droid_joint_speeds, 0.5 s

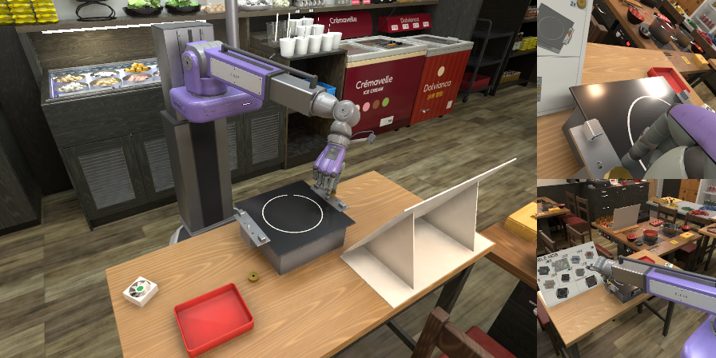R joints -14 84 145 -36 -78 86, 714 65 116, 0 2 -100, 42 -91 -1, 18, tips 15 22 122, 15 73 123, 7 36 86, -8 32 78, -18 32 71. Torso joints 706. Base. Camera 1265 -534 668, -70 47 -54, 56 83 0

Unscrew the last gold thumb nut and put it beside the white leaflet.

[0.07, 0.03, 0.191, 0.39, -0.98, 1.48, 0.82, 0.000, 0.000, 0.000, 0.000, 0.000, 0.000, 0.000, 0.000, 0.000, 0.000, 0.000, 0.000, 0.000, 0.000, 0.000, 0.000, 0.000, 0.000, 0.000]
